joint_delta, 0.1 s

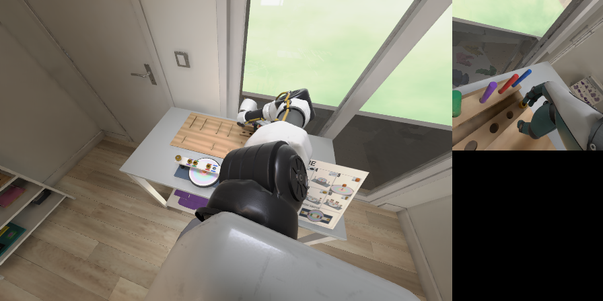R joints -40 74 70 58 -72 138, 78 -755 879, 0 0 -100, -84 -54 0, 38, tips 15 20 124, 24 73 126, 7 74 125, -10 40 66, -21 39 60. Torso joints 455. Base. Head -67 53. Camera 18 -76 1549, 23 -55 -80, -92 -39 0

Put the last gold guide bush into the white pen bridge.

R499476456489532472501t500500500i500500500m500501500r500500499l500500500 B500500500 E500500
